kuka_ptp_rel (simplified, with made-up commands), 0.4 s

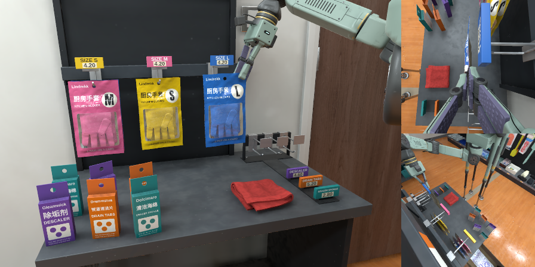R joints 61 96 -63 90 115 -99 138, 736 -54 1014, 7 42 -90, 98 -18 -1, 1. Torso joints 604. Base. Camera 48 404 1056, 88 -41 -26, -43 -90 -2

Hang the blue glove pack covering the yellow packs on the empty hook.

PTP_REL {A1 -3.20, A2 0.22, A3 -0.59, A4 -5.85, A5 -1.13, A6 -1.00, A7 -3.89}
GRIP(0.0)
